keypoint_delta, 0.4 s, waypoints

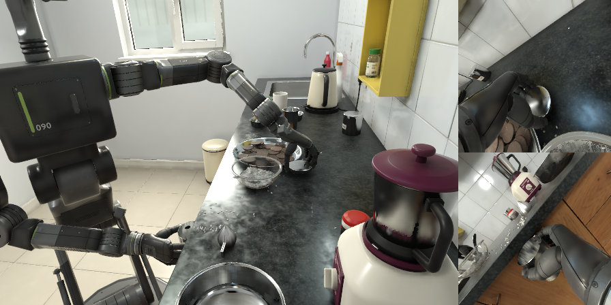R -138 556 655, 84 9 54, 54 0 -84, 68, tips 16 6 124, 20 88 125, 3 89 125, -13 89 121, -28 89 109. L 212 474 879, 2 100 0, -99 2 -12, 72, tips 15 -2 124, 22 -89 125, 4 -89 125, -13 -82 121, -28 -84 109. Camera 1410, -3 42 91, 100 6 0

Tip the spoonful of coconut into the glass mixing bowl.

R500500500508500488493500512t500522499i501488500m500494500r501496500l500500500 L493499510515501503486501499t501469498i499518499m500509499r500503499
